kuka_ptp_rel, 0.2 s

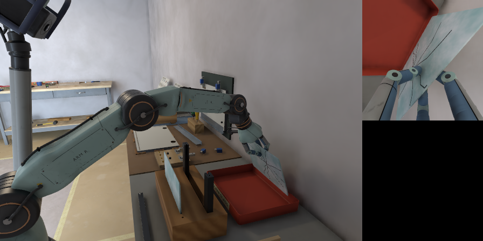R joints -11 43 47 -11 46 17, 762 124 987, 56 0 -83, 83 -2 56, 1, tips 0 -10 147, 5 5 146, -7 5 145. Torso joints 188. Base. Camera 239 -539 1374, 26 92 -30, 96 -28 -2

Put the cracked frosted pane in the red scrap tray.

PTP_REL {A1 0.29, A2 2.51, A3 -1.61, A4 -0.58, A5 -1.20, A6 0.07}
GRIP(0.6)
